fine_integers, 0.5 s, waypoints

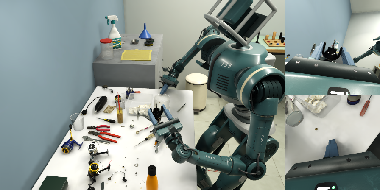R 225 -493 765, 67 37 -65, 48 -88 -1, 0. L 427 71 1010, 22 -87 45, -97 -21 7, 56. Base. Camera 691 967 1609, -19 -85 -49, -97 23 -2
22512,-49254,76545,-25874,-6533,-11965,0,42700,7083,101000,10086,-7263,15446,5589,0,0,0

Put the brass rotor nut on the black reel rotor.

22843,-48657,78036,-25422,-7374,-11760,2400,42694,7073,101027,10079,-7266,15451,4639,4,-3,2
